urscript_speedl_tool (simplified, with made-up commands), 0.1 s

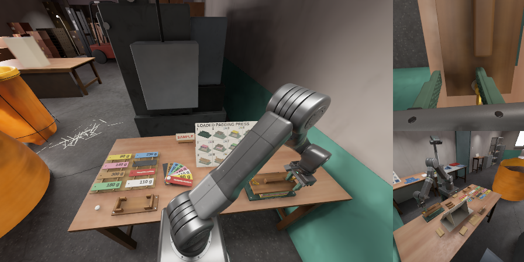R 502 655 354, 1 100 0, -13 0 99, 47. Base. Camera 763, 0 64 77, 100 0 0

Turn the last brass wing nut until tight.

speedl(in_tool([-0.106, 0.062, -0.006, 0.00, 0.00, 0.00]), a=5)
rq_move(144)
set_base([0.000, 0.000, 0.00])
